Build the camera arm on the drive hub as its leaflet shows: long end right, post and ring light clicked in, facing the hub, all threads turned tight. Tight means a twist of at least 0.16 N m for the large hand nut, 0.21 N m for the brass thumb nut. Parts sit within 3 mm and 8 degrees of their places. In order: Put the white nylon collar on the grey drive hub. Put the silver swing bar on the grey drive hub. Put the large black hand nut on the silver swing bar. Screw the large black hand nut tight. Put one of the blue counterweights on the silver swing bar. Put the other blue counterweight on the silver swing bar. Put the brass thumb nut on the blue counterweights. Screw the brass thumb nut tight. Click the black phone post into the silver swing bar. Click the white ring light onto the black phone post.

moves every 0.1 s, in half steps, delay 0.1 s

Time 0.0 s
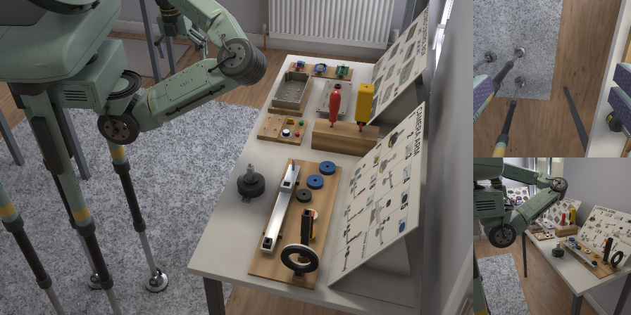C541 R453681573509599506597492476120e499645499

hold
B496503500
B486510500
B474520500
B464528500
B459532500
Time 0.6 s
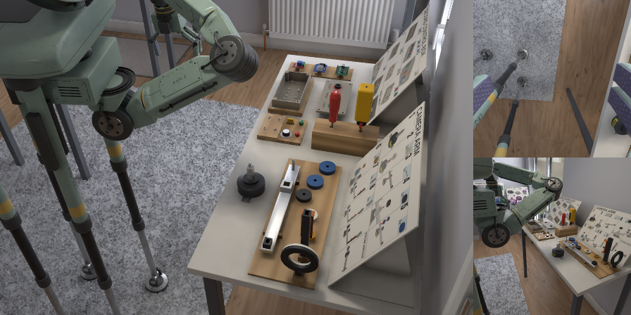C541 R445681582509599506597493476120e490645508

B460531500
B466527500
B476518500
B489508500
hold
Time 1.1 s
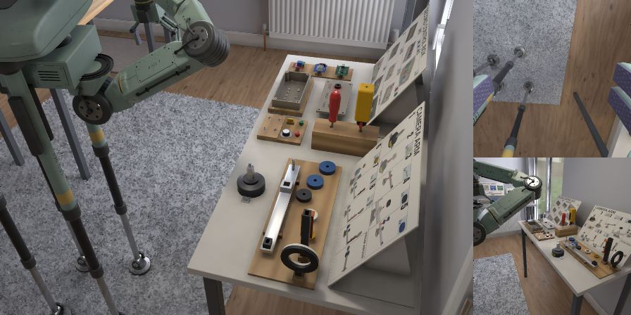C541 R430681596510599506597492476120e476645522

hold
hold
hold
hold
hold
R521488471498514494500
